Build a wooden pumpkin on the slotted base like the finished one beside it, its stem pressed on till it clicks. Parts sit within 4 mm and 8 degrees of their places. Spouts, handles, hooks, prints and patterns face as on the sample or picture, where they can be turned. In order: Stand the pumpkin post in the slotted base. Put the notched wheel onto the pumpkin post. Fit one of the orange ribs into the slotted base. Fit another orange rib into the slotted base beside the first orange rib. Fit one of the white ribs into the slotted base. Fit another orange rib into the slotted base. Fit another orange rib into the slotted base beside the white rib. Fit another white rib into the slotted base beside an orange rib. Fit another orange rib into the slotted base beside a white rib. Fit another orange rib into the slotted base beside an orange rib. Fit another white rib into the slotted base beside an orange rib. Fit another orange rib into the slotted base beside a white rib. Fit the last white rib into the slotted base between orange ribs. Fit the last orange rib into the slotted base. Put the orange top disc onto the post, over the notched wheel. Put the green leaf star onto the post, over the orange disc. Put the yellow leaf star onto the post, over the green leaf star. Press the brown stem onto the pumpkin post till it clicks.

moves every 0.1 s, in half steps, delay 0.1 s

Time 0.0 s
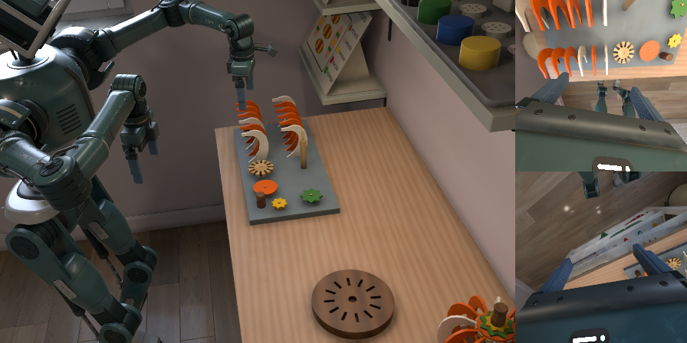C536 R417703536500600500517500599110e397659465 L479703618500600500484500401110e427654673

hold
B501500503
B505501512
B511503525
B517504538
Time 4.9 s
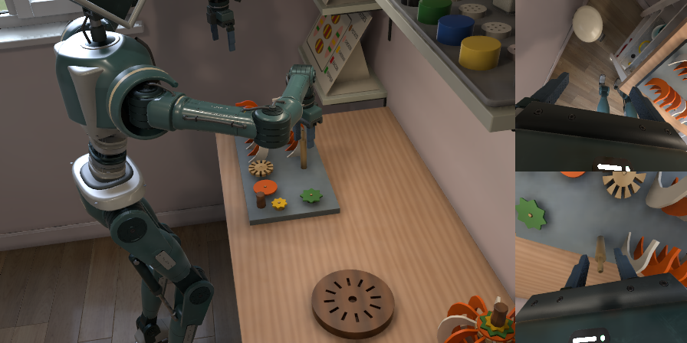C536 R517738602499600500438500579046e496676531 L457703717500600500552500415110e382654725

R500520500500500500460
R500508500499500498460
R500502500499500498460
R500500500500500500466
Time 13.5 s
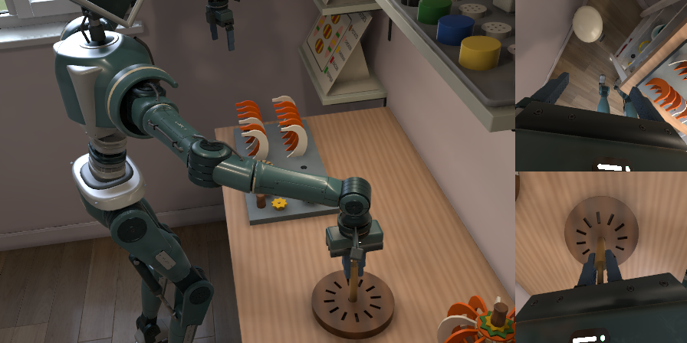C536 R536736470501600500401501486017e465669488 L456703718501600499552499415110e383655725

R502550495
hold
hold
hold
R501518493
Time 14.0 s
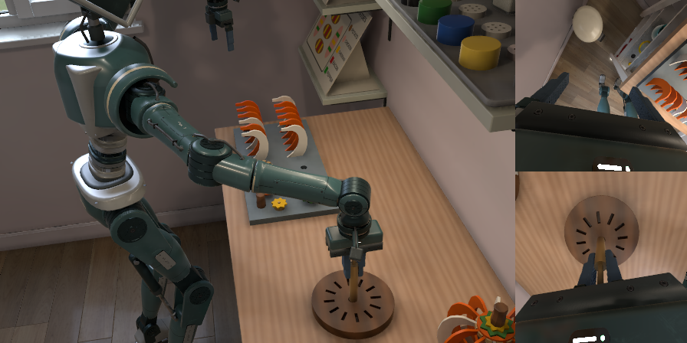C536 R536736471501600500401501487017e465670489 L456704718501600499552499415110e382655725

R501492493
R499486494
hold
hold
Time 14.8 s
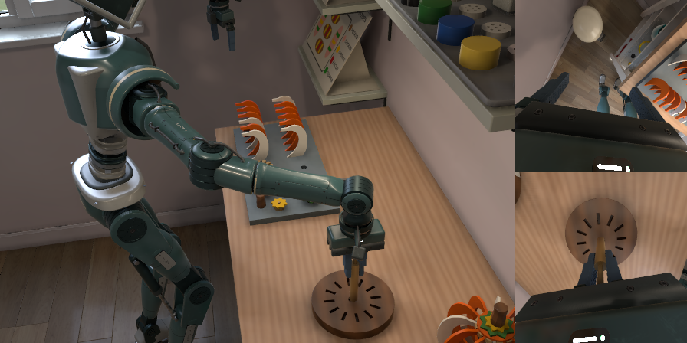C536 R536734470499600501401499486017e465669488 L457703717500600500552500415110e383655725

R500506504
R501510502
R501510502
R500512500
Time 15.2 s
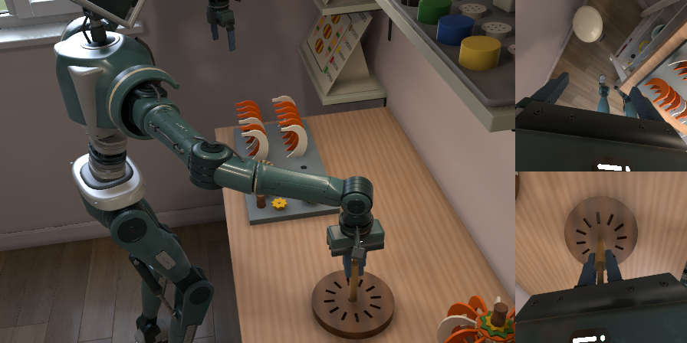C536 R536735470499600501401499486017e465669488 L457703717500600500552500415110e383655725

R500512500
R500516500
R500520500
R502502499
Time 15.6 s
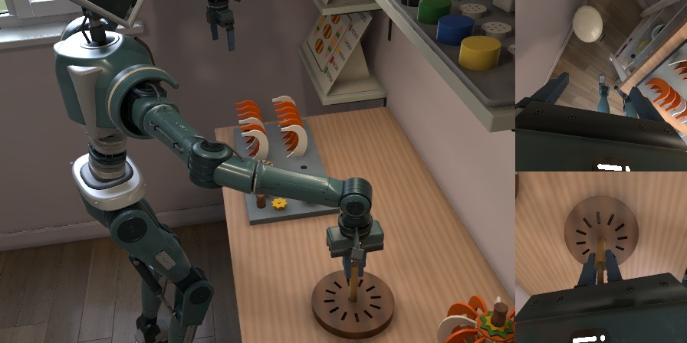C536 R536736470500600500401500486017e465669488 L456703718501600500552499415110e383655725

hold
hold
hold
hold
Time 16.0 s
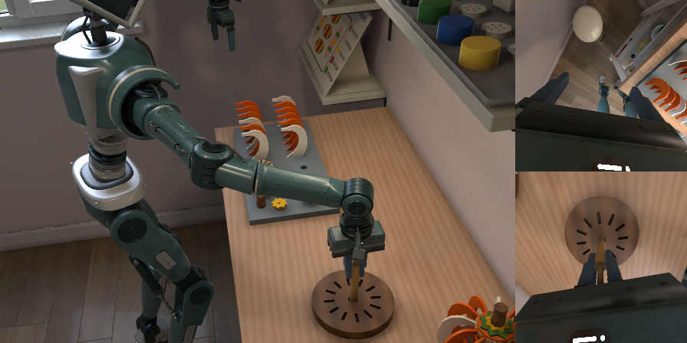C536 R536736470500600501401500486017e465670489 L457703718500600500552500415110e383655725

hold
R499516498
R498528496
R498540496
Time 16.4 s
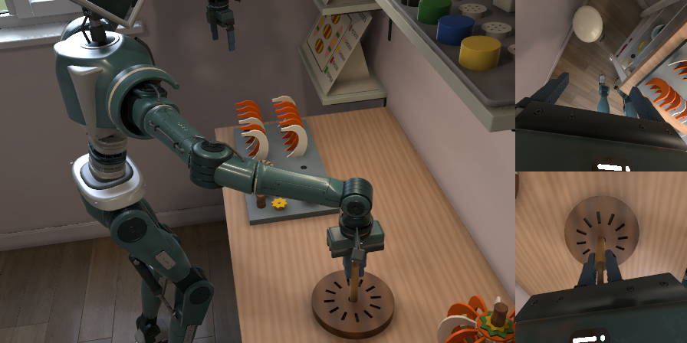C536 R536736470500600501401501486017e465670489 L456703718501600500552499415110e383655725

R500548496
R502550495
hold
hold
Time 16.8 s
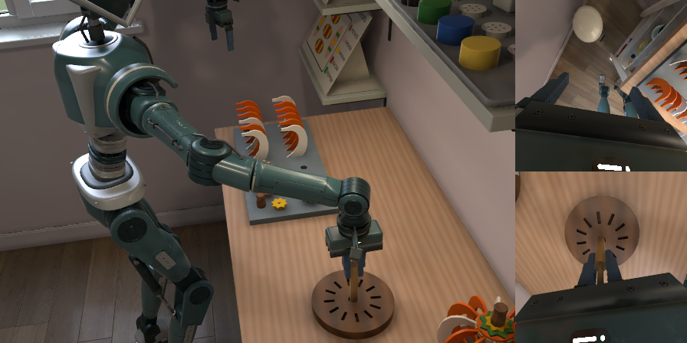C536 R536736471501600500401501487017e465670489 L456704719501600499552499415110e382655725

hold
R502518495
R502492495
R500486496
hold
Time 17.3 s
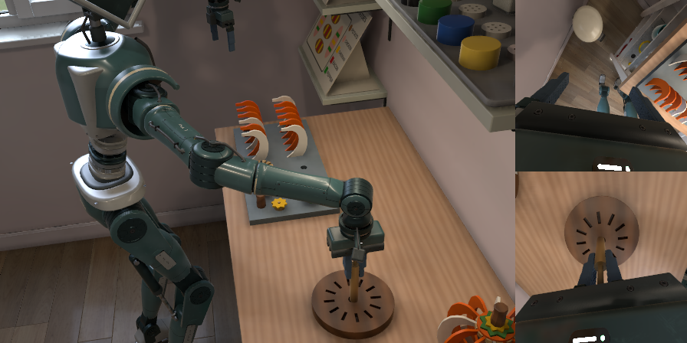C536 R537735470499600501401499486017e465670488 L457703717500600500552500415110e383655725

hold
hold
hold
hold
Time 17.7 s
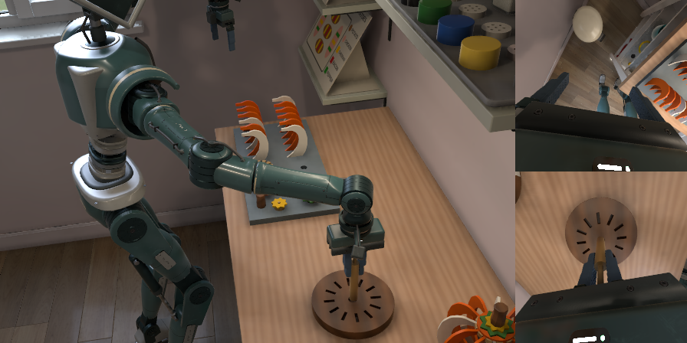C536 R536734470499600501401499486017e465669488 L457703717500600500552500415110e383655725

hold
R501504502
R501510502
R500512500
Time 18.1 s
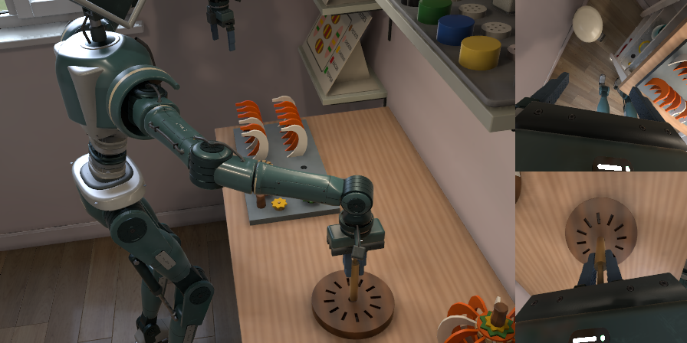C536 R536735470499600501401499486017e465669489 L457703717500600500552500415110e383655725

R500512500 L500500500
R500512500
R500514500
R500520500
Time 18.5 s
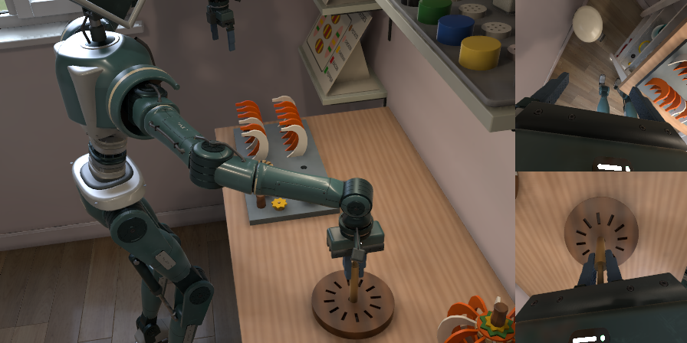C536 R536736470500600500401500486017e465669489 L457703718501600500552499415110e383655725

R502504499500500500500
hold
hold
hold
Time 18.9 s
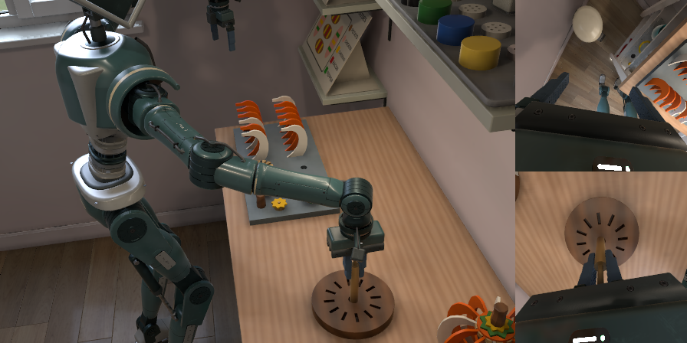C536 R536736470500600501401500486017e465669488 L457703717500600500552500415110e383655725

hold
R500504500501500502500
hold
R500512500
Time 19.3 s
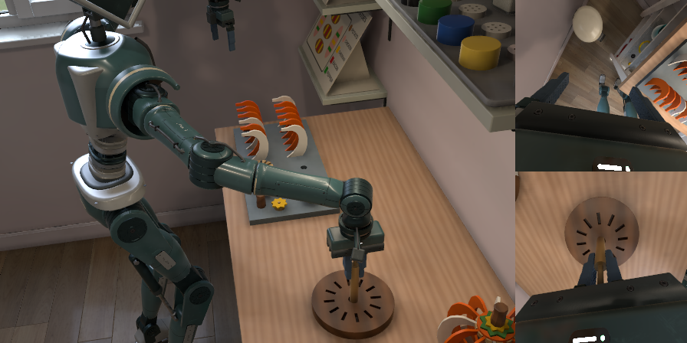C536 R536736470500600501401500486017e465670489 L457703718501600500552499415110e383655725

R500524500
R499536498
R501546497
R501548497
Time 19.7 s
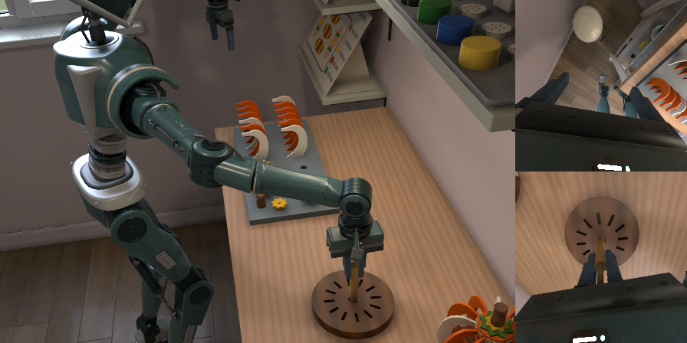C536 R536736470501600500401501487017e466670489 L456703718501600499552499415110e383655725

hold
hold
R501518497
R501494497
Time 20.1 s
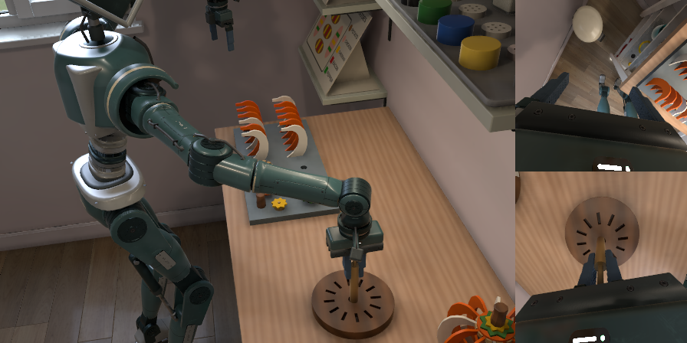C536 R536736470501600500401501487017e465670489 L456704718501600499552499415110e382655725

R500488496
R497488499
hold
hold
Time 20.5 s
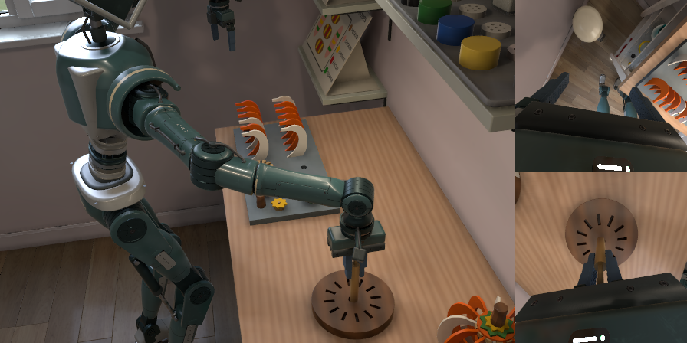C536 R536734470499600501401499486017e465670488 L457703717500600500552500415110e383655725

hold
hold
hold
R501504502
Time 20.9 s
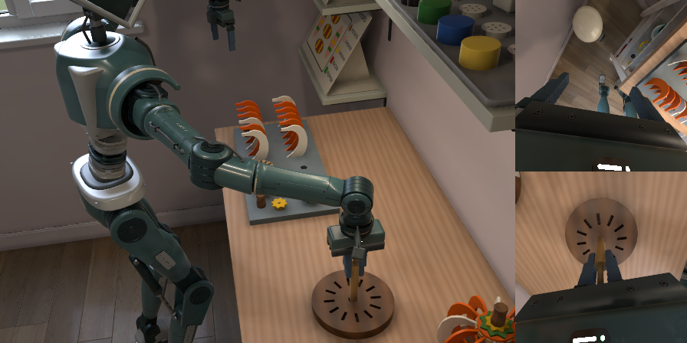C536 R536734470499600501401499486017e465669488 L457703717501600500552500415110e383655725

R501508502
R501510502 L500500500
R498510501
R500512500
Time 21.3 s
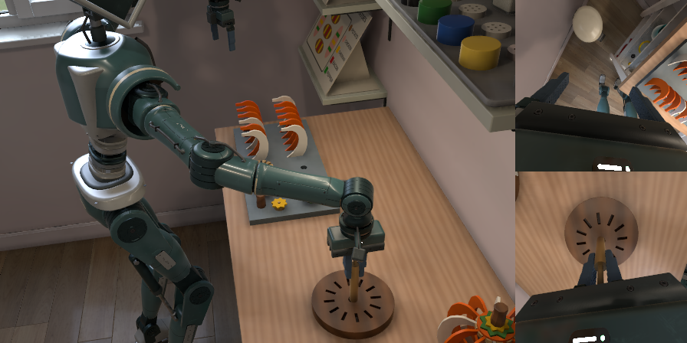C536 R536736470499600501401499486017e465669489 L457703717500600500552500415110e383655725

R500514500
R500518500
R500524500
R502504499
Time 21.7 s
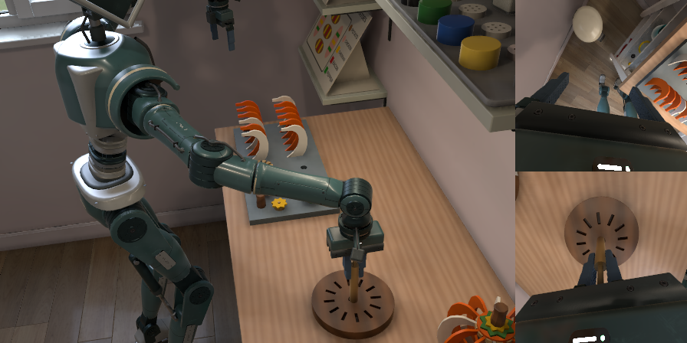C536 R536736470500600500401500486017e465669489 L456703718501600500552499415110e383655725

hold
hold
hold
hold
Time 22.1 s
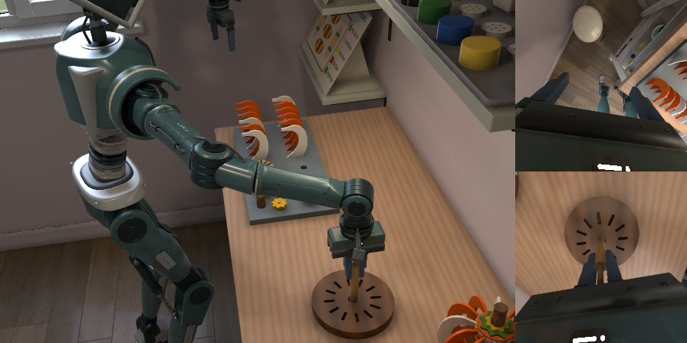C536 R536736470500600501401500486017e465670489 L457703718501600500552499415110e383655725

hold
R499516498
R499528498
R499538498
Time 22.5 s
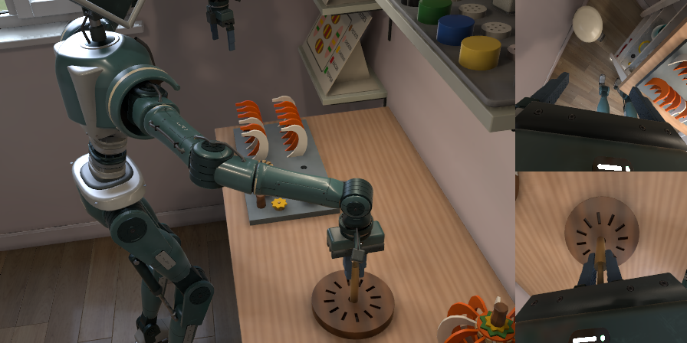C536 R536736470500600501401501486017e465669489 L456703718501600500552499415110e383655725

R500546496
R500548496
hold
hold
R500520496
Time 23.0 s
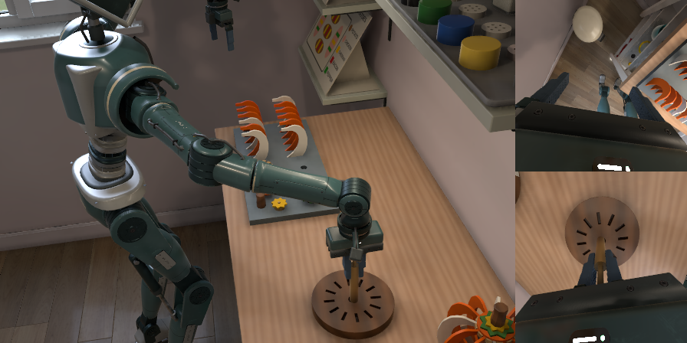C536 R536736470501600500401501487017e465670489 L456703718501600499552499415110e383655725

R500494496
R500488496
hold
R499492503
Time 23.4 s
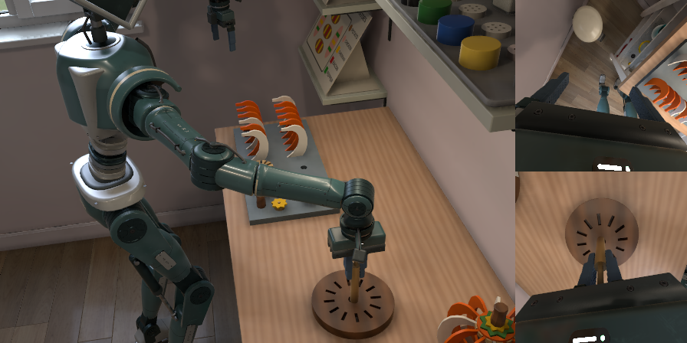C536 R536735469499600501401499486017e465670488 L457703717500600500552500415110e383655725

hold
hold
hold
R499502503
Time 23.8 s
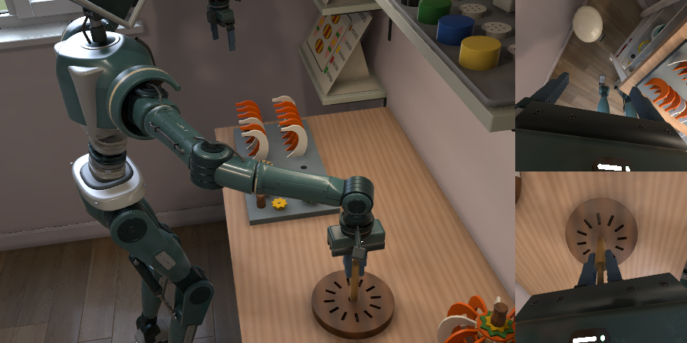C536 R536734470499600501401499486017e465669488 L457703717500600500552500415110e383655725

R500504504
R499508503
R499510503 L500500500
R500512500
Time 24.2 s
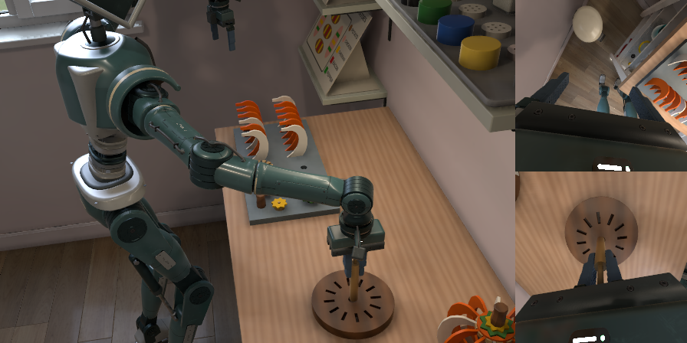C536 R536735470499600501401500486017e465669488 L457703717500600500552500415110e383655725

R500512500
R500514500
R500520500
R502524499
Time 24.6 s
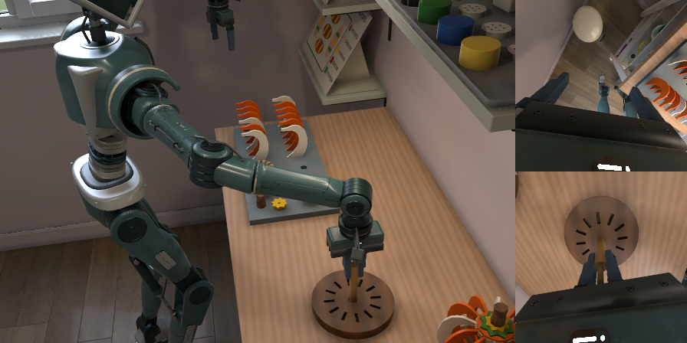C536 R536736470500600500401500486017e465669488 L457703718501600500552499415110e383655725

R502504499
hold
hold
hold
